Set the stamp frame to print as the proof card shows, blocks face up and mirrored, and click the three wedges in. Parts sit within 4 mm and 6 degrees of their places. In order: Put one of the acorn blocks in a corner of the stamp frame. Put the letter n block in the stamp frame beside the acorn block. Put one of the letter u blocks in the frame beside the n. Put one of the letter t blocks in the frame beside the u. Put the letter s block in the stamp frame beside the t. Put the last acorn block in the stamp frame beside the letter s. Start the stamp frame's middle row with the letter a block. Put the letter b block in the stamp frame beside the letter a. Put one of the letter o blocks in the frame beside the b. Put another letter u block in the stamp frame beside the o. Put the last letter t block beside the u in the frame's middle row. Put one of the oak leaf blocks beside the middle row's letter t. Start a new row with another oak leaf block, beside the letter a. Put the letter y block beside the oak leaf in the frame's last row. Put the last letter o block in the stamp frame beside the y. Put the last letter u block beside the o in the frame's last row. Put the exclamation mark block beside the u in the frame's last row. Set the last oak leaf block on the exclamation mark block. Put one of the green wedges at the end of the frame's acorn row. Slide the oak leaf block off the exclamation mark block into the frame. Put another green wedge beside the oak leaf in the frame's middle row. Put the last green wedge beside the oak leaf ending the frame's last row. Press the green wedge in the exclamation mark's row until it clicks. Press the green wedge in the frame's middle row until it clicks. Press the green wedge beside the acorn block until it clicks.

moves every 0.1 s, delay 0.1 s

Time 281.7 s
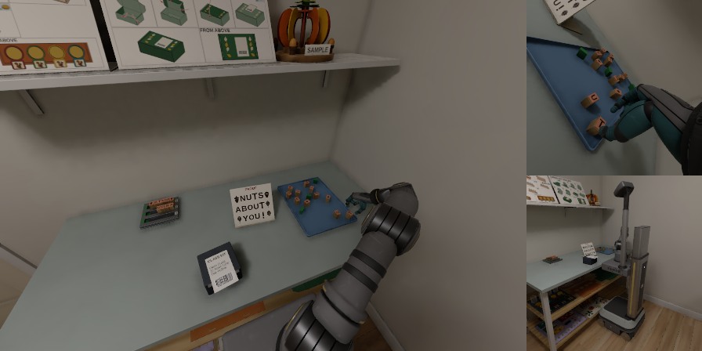C538 R596653385494600507441491580019t512518604i513561605m505537562e566583309

hold
R501505501
R502509501
R502509501
hold
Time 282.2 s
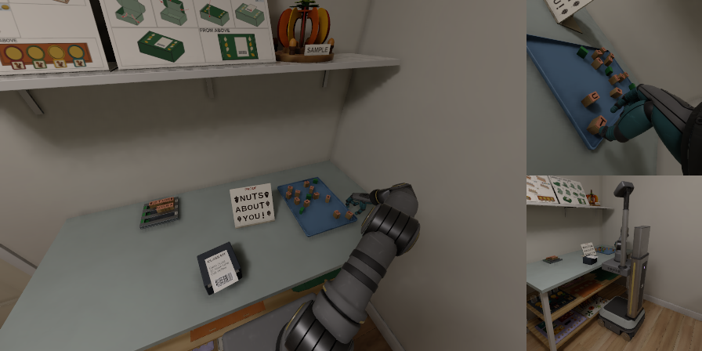C538 R596654386494600507441491580019t512518604i513561605m505537562e566584310

hold
hold
R499508502
R498516503500500499500
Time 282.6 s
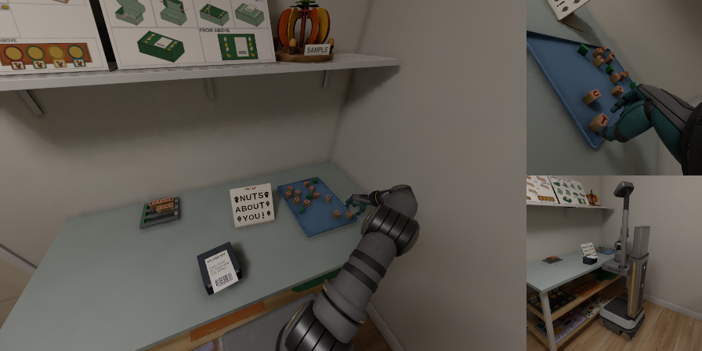C538 R597655386494600507441491580019t512518604i513561605m505537562e567585310

R498520503
R498517502t500503500i500498500
R499511501t500505500i500496500
hold
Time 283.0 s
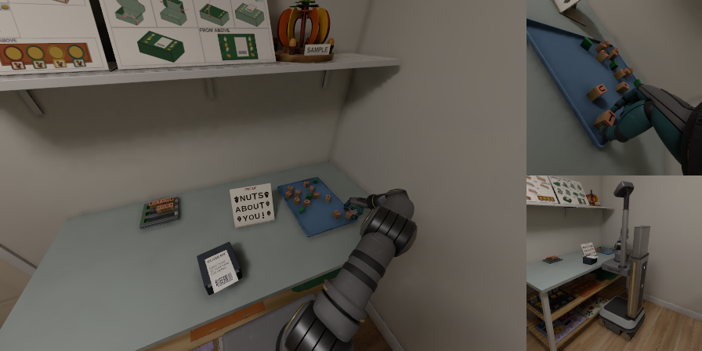C538 R596662386495600507441492580017t512519604i513560605m505537562e567587311

Rt500504500i500496500
Rt500504500i500496500
Rt500501500i500498500
Rt501503499i501497499
Rt501507498i501493498m500500498
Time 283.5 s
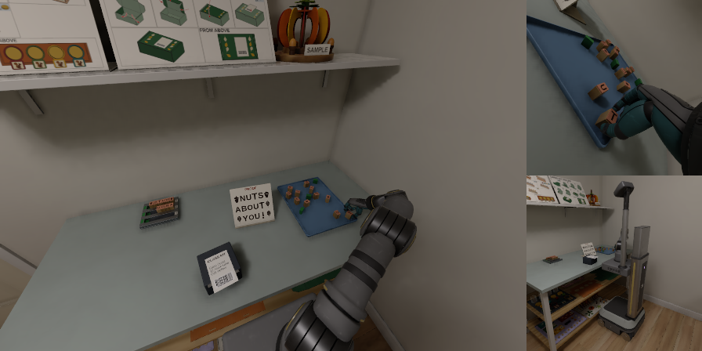C538 R596662387495600507441492580012t513522605i513557605m505537562e567588311

R499498500t501509498i501491498m500500497
R499493500
R500485500m500500497
R500474500t500509498
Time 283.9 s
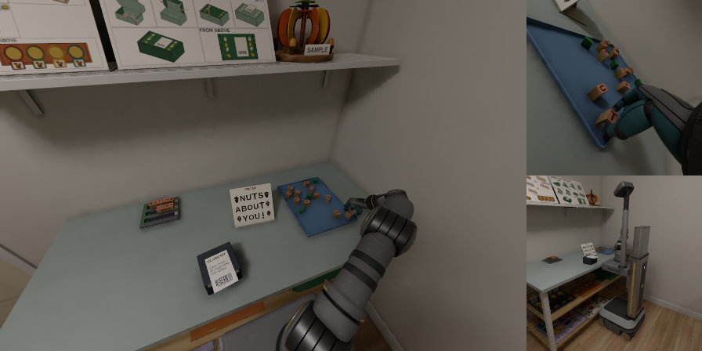C538 R596661387495600507441492580010t513523604i513556605m505537559e567587311

R499466500m500500497
R492466501
R483471503
R467473507500501500500i501491498m500500498
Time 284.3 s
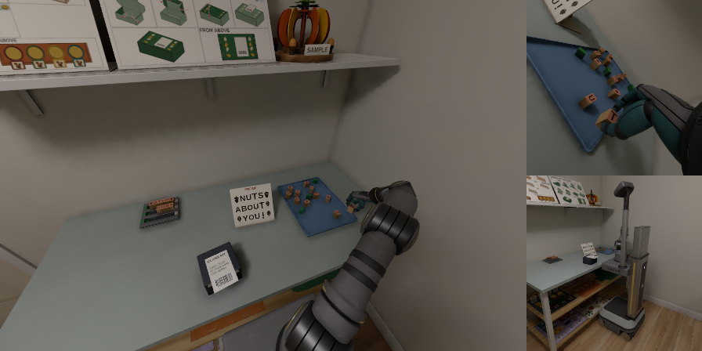C538 R596652387495600507441492580010t512524604i513556605m505537557e565583310

R452471510500502500500
R440470512500503500500
R432470512500503500500m500500498
R429472513500503500500
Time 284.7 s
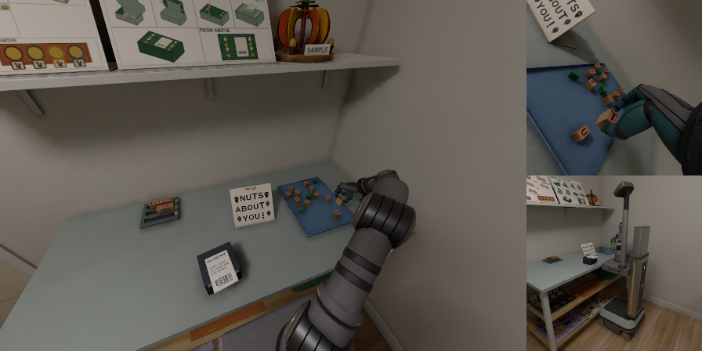C538 R579641390496600507443492582010t512524604i512556605m505537555e557573307

R428473513500504500500
R429474513500504500500
R429475513500504500500
R429475513500503501500
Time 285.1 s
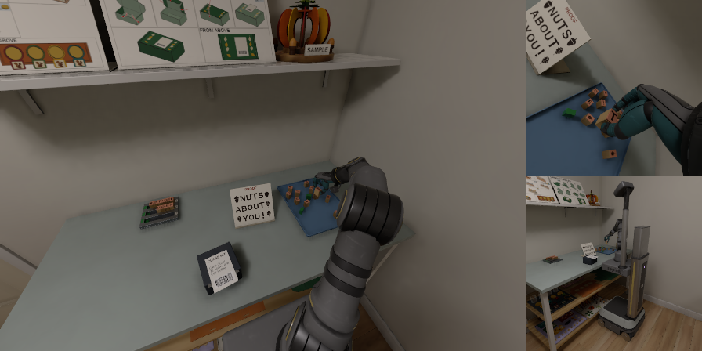C538 R557633393496600507447492584010t512524604i512556605m505537553e544563302

R429475513500503501500
R429474513500503500500
R429475513500504500500
R428477514500504500500
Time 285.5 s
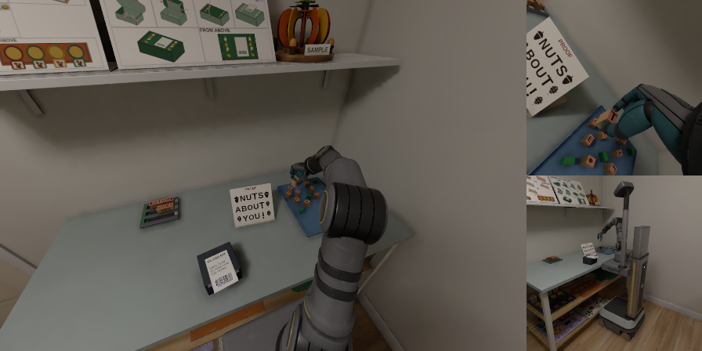C538 R529623398496600507450492586010t512524604i512556605m505537553e535559299

R427480514500504500500
R426486514500504500500
R425492514500504500500
R426499514500504501500
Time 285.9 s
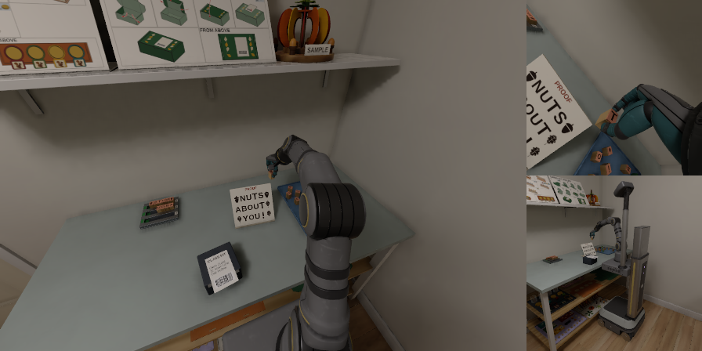C538 R507617402497600507454492588010t512524604i512556605m505537553e526558300

R426507514500504501500
R428517514500504500500
R430526513500504500500
R434535512500503500500
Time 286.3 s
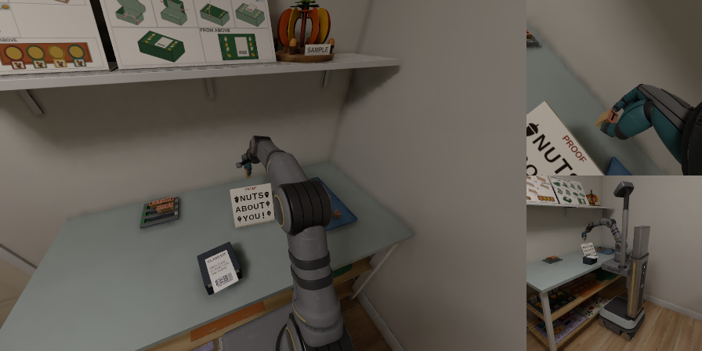C538 R478620407497600507459493591010t512524604i512556605m505537553e516563306

R437540512500503501500
R440544511501503500500
R442545511501503500500
R446543510501503500500
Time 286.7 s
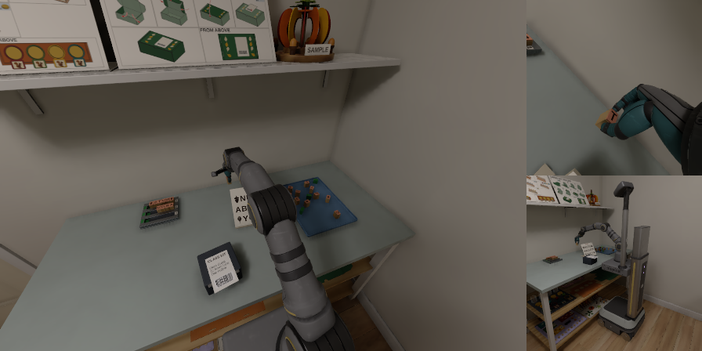C538 R458632410497600506462493592010t512524604i512556605m505537553e503573314

R453539509
R465531506500502501500
R477523504
R488512502
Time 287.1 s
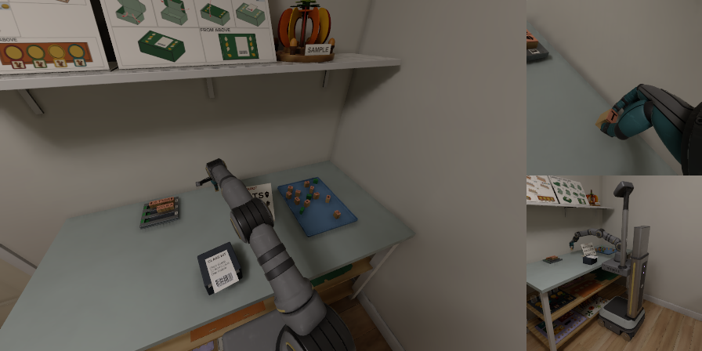C538 R440647413498600507465493593010t512524604i512556605m505537553e492589319

hold
hold
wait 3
R502499501
hold
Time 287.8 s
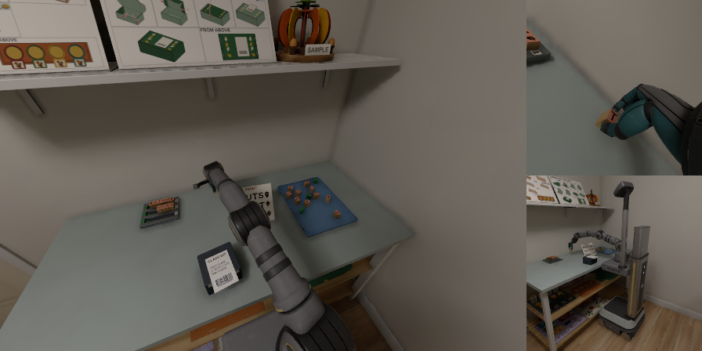C538 R438649414497600507465493593010t512524604i512556605m505537553e491593320

hold
hold
R501500500 B500501500
B500506500
B500517499
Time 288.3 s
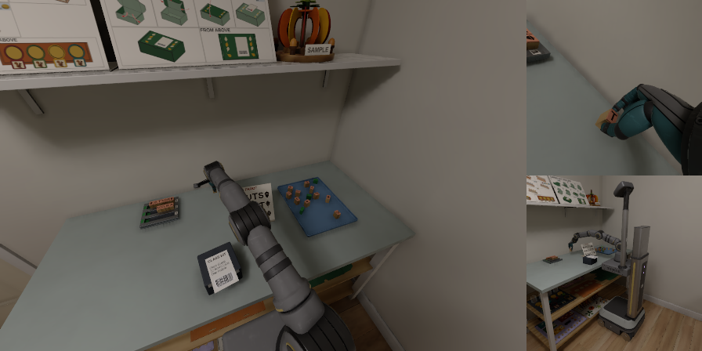C538 R438649414497600507465493593010t512524604i512556605m505537553e491594320

B501530499
B501542499
R499500499500501499500 B501552498
B501560498
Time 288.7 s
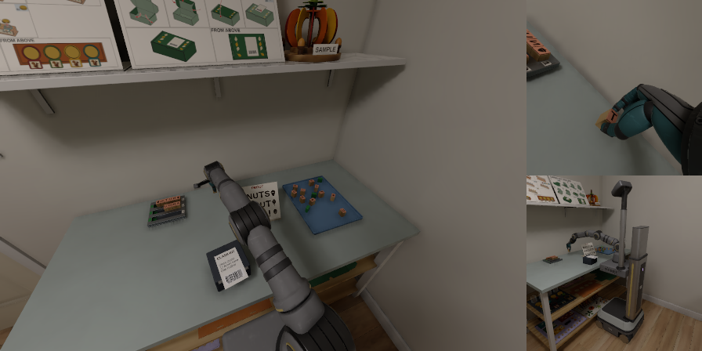C538 R438649414497600507465493593010t512524604i512556605m505537553e488594319

B501566497
R499499500 B501569498
B501570497
B501568498
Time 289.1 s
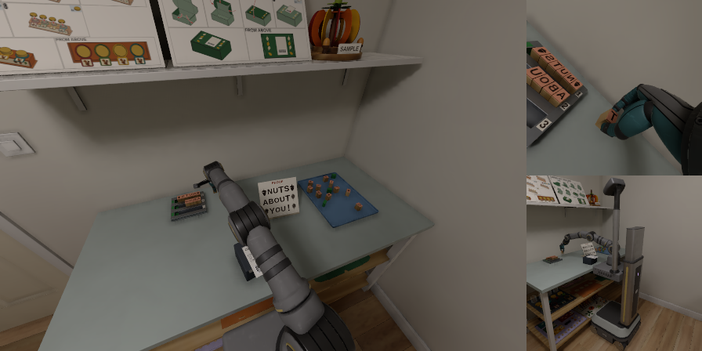C538 R438649414498600507466493594010t512524604i512556605m505537553e490594320

B501563498
B501556498
B501547498
B500536498
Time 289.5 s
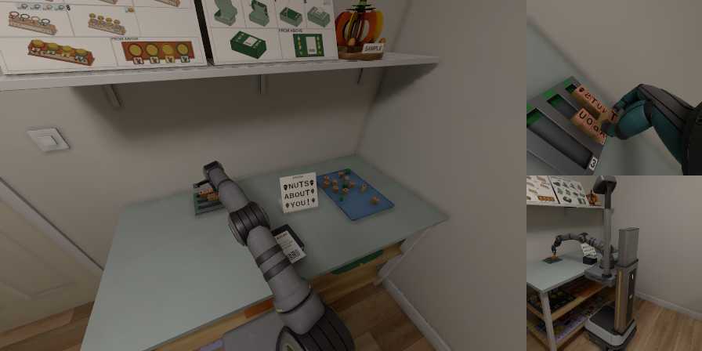C538 R439649414498600507466493594010t512524604i512556605m505537553e491594320

B500523499
B500511500
hold
hold
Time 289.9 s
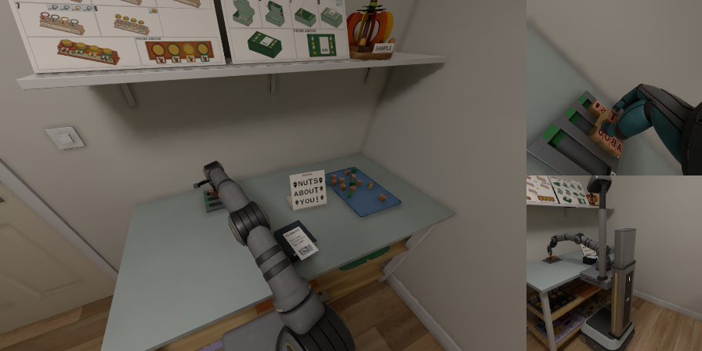C538 R439649414498600507466493594010t512524604i512556605m505537553e491594320

hold
R500500500
hold
hold
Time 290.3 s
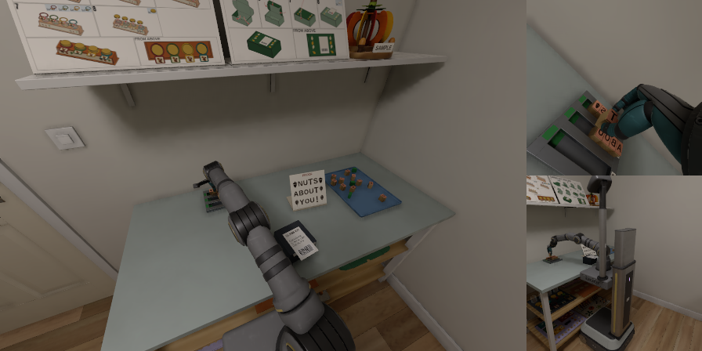C538 R438649414498600507466493594010t512524604i512556605m505537553e490594320

R500503498500499501500
R500507497
R500506497
hold
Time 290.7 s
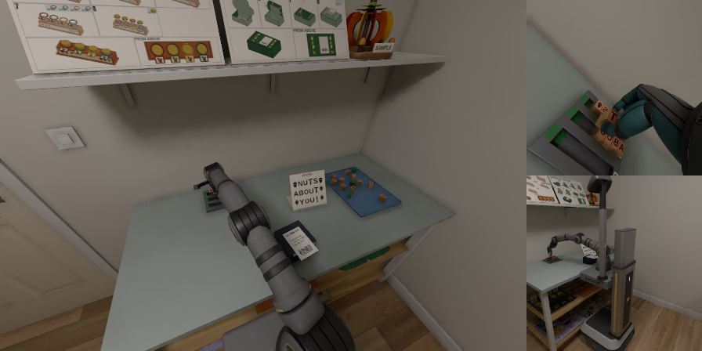C538 R438650413497600507465493593010t512524604i512556605m505537553e491593320

R501500499
hold
hold
hold
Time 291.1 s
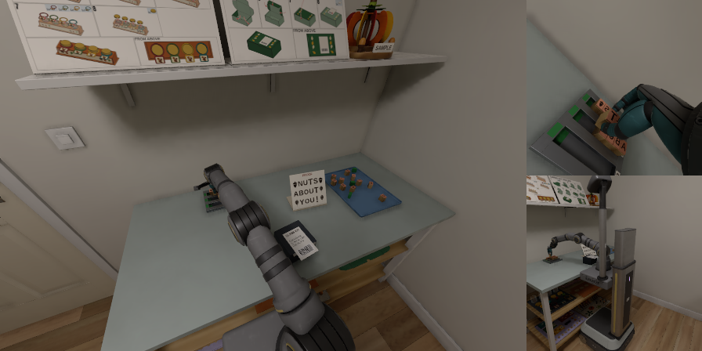C538 R438651413497600507465493593010t512524604i512556605m505537553e491593320

R500508501500499500500
R500516501
R501522501
R501521500
R502517500
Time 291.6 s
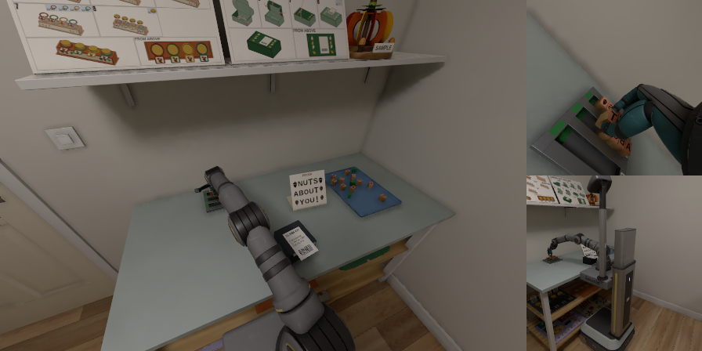C538 R438654413497600507464493593010t512524604i512556605m505537553e490595320

R502513500
R502510501
R503508501
hold
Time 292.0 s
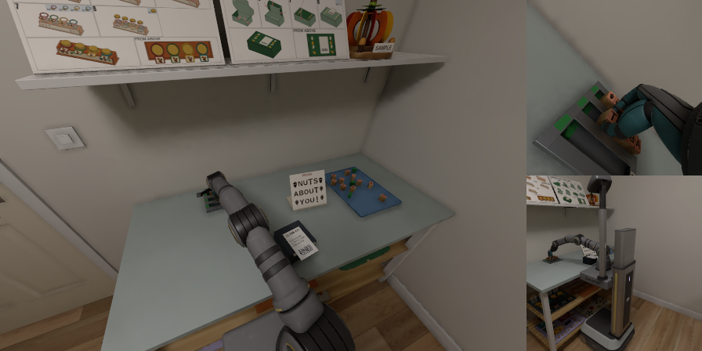C538 R439661413497600507464493593010t512524604i512556605m505537553e490596321

R502501500
R501500500
hold
hold
